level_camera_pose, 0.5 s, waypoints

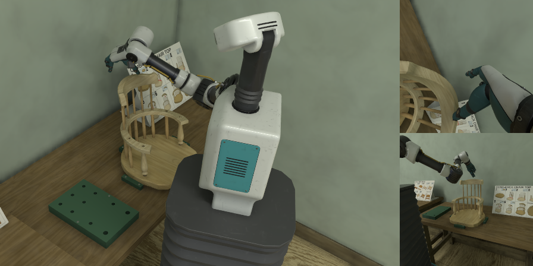R -206 855 1516, 14 89 43, -98 7 19, 96, tips 15 -12 123, 24 103 125, 6 106 125, -10 40 66, -21 39 59. Base. Camera 1244, 7 60 80, 99 -12 0
R448714629514589543402507519096t500500500i500500500m500500500r500500500l500500500 B500500500

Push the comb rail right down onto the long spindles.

R447715629495590543402504480096t500499500i500503499m500500501r500500499
